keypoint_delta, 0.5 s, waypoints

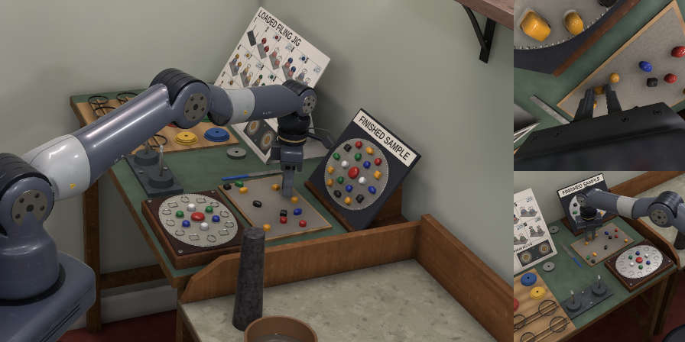R 133 946 1713, -1 100 0, 2 0 -100, 23. Camera 972, 3 47 88, 100 -7 0

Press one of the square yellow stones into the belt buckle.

R500500500501499477500499523
